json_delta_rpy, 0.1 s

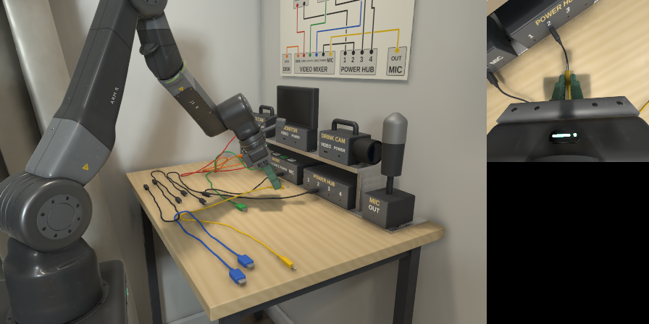R 577 208 57, 42 -16 -89, -35 -94 1, 10. Base. Camera 207 -629 375, 30 91 -27, 95 -32 -3

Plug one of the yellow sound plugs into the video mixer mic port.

{"arm": {"position": {"x": 8.4, "y": 23.7, "z": -0.1}, "rotation": {"roll": 0.3, "pitch": -0.1, "yaw": 5.9}, "grip": 0.00}}
